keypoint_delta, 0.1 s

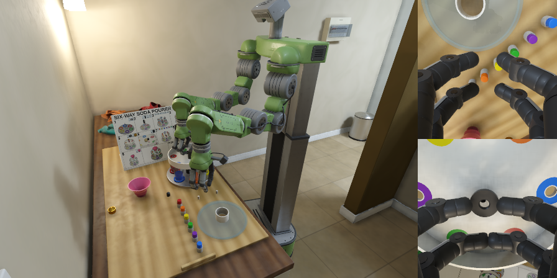R -123 575 971, 0 100 0, -60 0 -80, 20, tips 19 -20 131, 18 16 131, -18 7 127, -18 -6 127. L -29 527 655, 0 100 0, -36 0 -93, 17, tips 19 16 147, 18 -16 146, -18 -16 147, -18 16 147. Base. Camera 719, -1 46 89, 100 1 0

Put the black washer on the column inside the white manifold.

R500500499492500491510500515t500507497i500490495m500498499r500501499 L500500500i500499500m500500500r500500500 B500500500
